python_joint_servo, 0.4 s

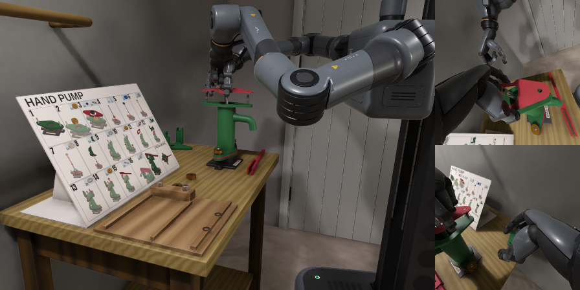R joints 56 90 -57 130 79 -39 64, 550 -147 203, -7 49 -87, 99 13 0, 23, tips 16 19 124, 26 73 125, 6 44 75, -13 40 66. L joints 54 43 -32 116 83 -85 -5, 510 13 228, -1 1 -100, -23 97 1, 45, tips 17 -5 124, 27 -88 125, 6 -44 73, -13 -40 65. Torso joints 550. Base. Camera 396 1016 326, 13 -96 -26, -99 -14 1
right.servo_j([0.984, 1.569, -0.987, 2.262, 1.378, -0.673, 1.116])
right.gripper.move(0.023)
right.move_thumb(0.016, 0.019, 0.124)
right.move_index(0.026, 0.073, 0.125)
right.move_middle(0.006, 0.044, 0.075)
right.move_ring(-0.013, 0.040, 0.066)
left.servo_j([0.946, 0.742, -0.555, 2.029, 1.444, -1.486, -0.087])
left.gripper.move(0.045)
left.move_thumb(0.017, -0.005, 0.124)
left.move_index(0.027, -0.088, 0.125)
left.move_middle(0.006, -0.044, 0.073)
left.move_ring(-0.013, -0.040, 0.065)
torso.move(0.550)
base.move(0.000, 0.000, 0.000)

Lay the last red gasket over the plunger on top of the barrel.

right.move_thumb(0.017, 0.019, 0.124)
right.move_index(0.026, 0.074, 0.125)
right.move_middle(0.006, 0.043, 0.074)
right.move_ring(-0.013, 0.041, 0.066)
left.servo_j([0.926, 0.745, -0.565, 2.036, 1.426, -1.470, -0.088])
left.gripper.move(0.044)
left.move_thumb(0.017, -0.005, 0.123)
left.move_index(0.028, -0.087, 0.125)
left.move_middle(0.006, -0.044, 0.072)
